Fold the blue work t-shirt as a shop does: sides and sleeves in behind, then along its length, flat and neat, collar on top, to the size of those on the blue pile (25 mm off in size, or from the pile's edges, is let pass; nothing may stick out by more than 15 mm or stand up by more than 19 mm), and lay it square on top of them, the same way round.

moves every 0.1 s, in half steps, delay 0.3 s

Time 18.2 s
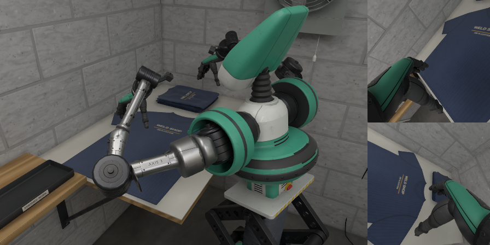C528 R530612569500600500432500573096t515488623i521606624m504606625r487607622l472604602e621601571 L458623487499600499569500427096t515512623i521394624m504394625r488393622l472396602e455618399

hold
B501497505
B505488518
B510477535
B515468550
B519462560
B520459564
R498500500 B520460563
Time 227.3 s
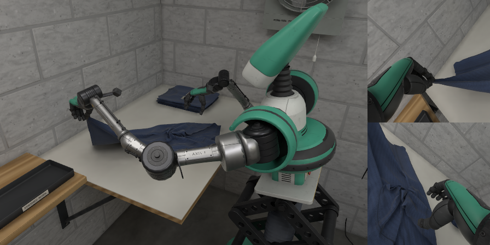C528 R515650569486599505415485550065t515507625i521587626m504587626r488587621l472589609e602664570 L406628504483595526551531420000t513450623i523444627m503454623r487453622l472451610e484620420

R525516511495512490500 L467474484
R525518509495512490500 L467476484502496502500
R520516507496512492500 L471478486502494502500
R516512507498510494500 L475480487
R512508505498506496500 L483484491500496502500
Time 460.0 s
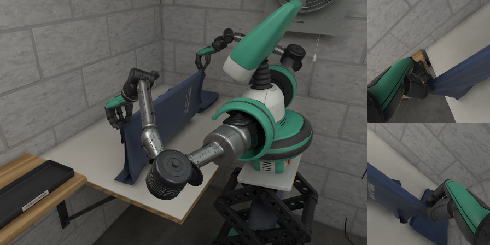C528 R524615619488599505409487540000t515538624i522552626m505551625r488547621l472585610e634591598 L448621476500600504589501454000t515464625i521449626m506449625r487453622l472452609e493608388

hold
hold
hold
hold
hold
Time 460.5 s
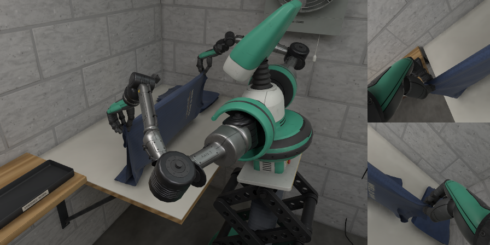C528 R526618618489599505409487540000t515538624i522552626m505551625r488547621l472585610e637589596 L450624475503600503589499454000t515464625i521449626m506449625r487453622l472452609e494608386

hold
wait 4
R504504498498500498500 L502502498
R508508496 L504502496
R514512495500500496500 L508504494498500498500
R516514493500500496500 L509504491
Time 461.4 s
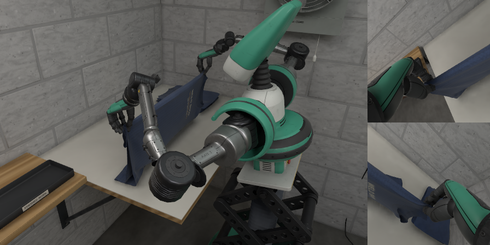C528 R526618618489599505409488540000t515538624i522552626m505551625r488547621l472585610e637589596 L450624475503600503589499454000t515464625i521449626m506449625r487453622l472452609e494608386

R514514493498500496500 L508504494
R510510495 L506502496
R502508500 L500504498
R494510504 L496508500
R486514507 L490514505
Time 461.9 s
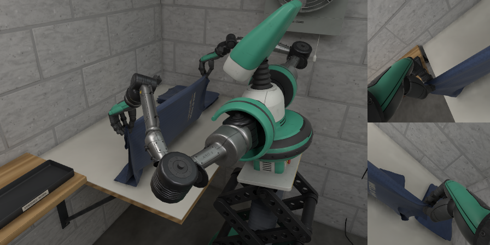C528 R529621616492600504409491540000t515538624i522552626m505551625r488547621l472585610e639588594 L452625474504600502589498454000t515464625i521449626m506449625r487453622l472452609e495608385

R481518511 L484518507
R477524513 L481522509500500502500
R473528516 L479526511
R471530516502500502500 L477528511502500504500
R469530516502498502500 L477530511
